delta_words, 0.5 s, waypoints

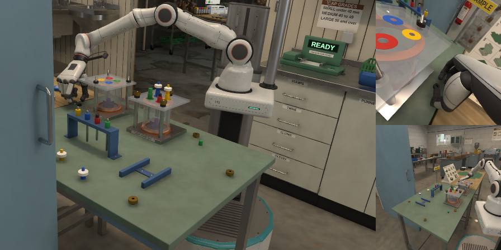R -435 601 1625, 14 99 -6, -38 0 -93, 17, tips 24 39 154, 25 94 157, 9 62 105, -14 57 94, -31 55 85. Base. Camera 611, 4 37 93, 99 -11 0

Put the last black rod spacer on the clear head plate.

R right 1 down 10 near 1 tipaway 0 close 1t500500500i500499499m500500500r500500500l500500500 B500500500
